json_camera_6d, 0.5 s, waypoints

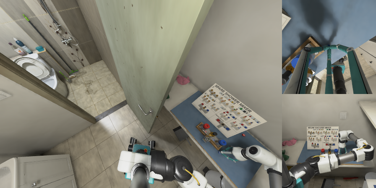R 677 490 781, 1 51 86, -60 69 -40, 0, tips 0 -6 200, 7 4 200, -4 3 200. Base. Camera 1827, -1 -51 -86
{"arm": {"position": [0.677, 0.490, 0.781], "rotation": [0.801, 0.514, -0.308, -0.599, 0.692, -0.402], "gripper": 0.000, "thumb": [0.000, -0.006, 0.200], "index": [0.007, 0.004, 0.200], "middle": [-0.004, 0.003, 0.200]}, "base": [0.000, 0.000, 0.000]}

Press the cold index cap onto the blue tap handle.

{"arm": {"position": [0.680, 0.496, 0.781], "rotation": [0.800, 0.514, -0.309, -0.600, 0.692, -0.402], "gripper": 0.000, "thumb": [0.000, 0.001, 0.198], "index": [0.000, 0.000, 0.197], "middle": [0.004, -0.002, 0.197]}, "base": [0.000, 0.000, 0.000]}
